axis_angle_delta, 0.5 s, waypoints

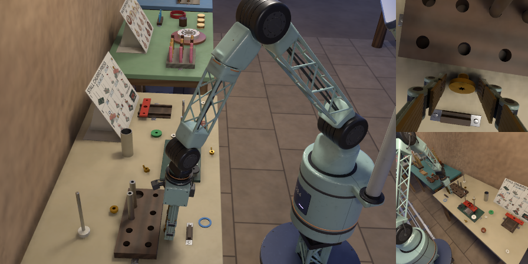R 732 130 34, 11 -3 -99, -25 -97 0, 64. Base. Camera 932 1166 1185, -22 -79 -57, -97 24 4

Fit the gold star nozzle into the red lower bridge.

position: 0.0 0.0 -0.3; rotation: 0.20 -0.97 -0.11 0.1; gripper: 2.4
base: 0.0 0.0 0.0
